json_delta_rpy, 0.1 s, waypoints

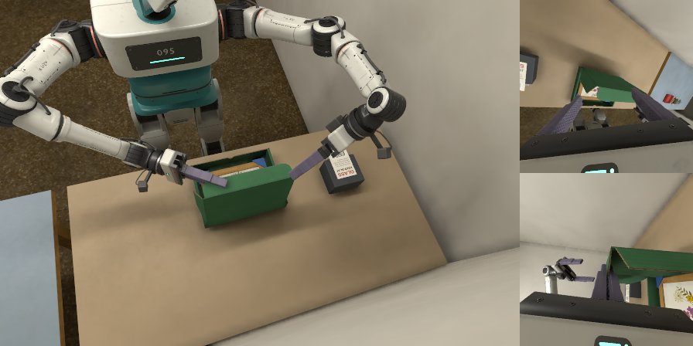R 531 69 1120, 56 83 -1, -2 0 -100, 2. L 562 290 1200, 0 -47 -88, 46 -79 42, 118. Base. Camera 855 -7 1959, -36 20 -91, 28 95 10

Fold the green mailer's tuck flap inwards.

{"right": {"position": {"x": 3.5, "y": 0.1, "z": -10.0}, "rotation": {"roll": 0.2, "pitch": -23.2, "yaw": 0.1}, "grip": 0.00}, "left": {"position": {"x": -0.8, "y": -0.2, "z": -0.1}, "rotation": {"roll": 0.5, "pitch": 0.1, "yaw": -0.7}}, "base": {"forward": -0.1, "left": 0.2, "turn_left": 0.0}}
